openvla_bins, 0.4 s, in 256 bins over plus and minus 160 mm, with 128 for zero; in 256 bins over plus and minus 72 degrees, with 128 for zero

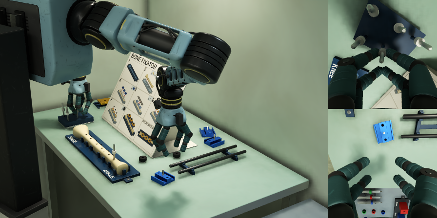R 22 115 1472, 0 93 37, 85 -20 48, 43, tips 19 -29 131, 19 30 132, -19 29 131, -19 -29 131. L -328 7 1954, 0 93 37, 48 -33 81, 7, tips 18 12 130, 19 -12 131, -19 -6 129, -19 6 129. Base. Camera 795, 0 -93 -37

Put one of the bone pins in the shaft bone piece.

128 128 128 128 128 128 97 128 128 128 128 128 128 128 128 128 128 128 128 130 101 114 128 127 128 0 128 128 128 128 128 128 128 128 128 128 128 128 128 128 128
